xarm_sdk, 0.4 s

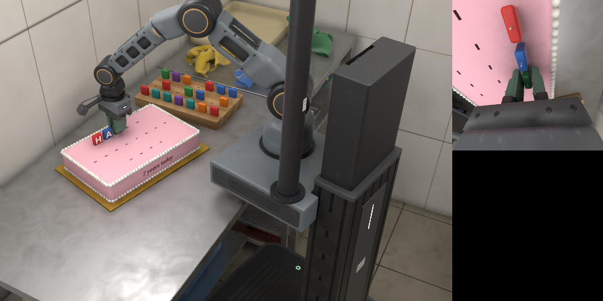R 523 229 97, 0 0 -100, 100 -5 0, 18. Base. Camera -643 1088 1082, 52 -60 -61, -76 -65 0
arm.set_servo_cartesian([522.9, 229.1, 96.9, -180.0, -0.2, 87.0])
arm.set_gripper_position(164)
base.move(0.0, 0.0, 0.0)

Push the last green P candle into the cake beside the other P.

arm.set_servo_cartesian([523.7, 214.7, 128.8, -180.1, -0.3, 91.5])
arm.set_gripper_position(254)
